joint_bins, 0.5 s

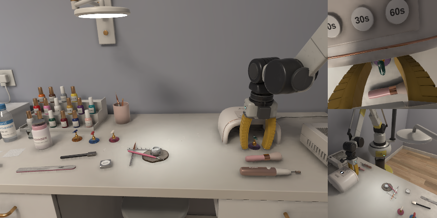R joints 31 42 141 -1 86 15, 534 -302 7, 6 -5 -100, -71 -70 -1, 49. Torso joints 6. Camera 210 339 379, 74 -59 -32, -64 -77 -5

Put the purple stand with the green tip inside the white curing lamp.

117 109 171 106 71 143 112 128
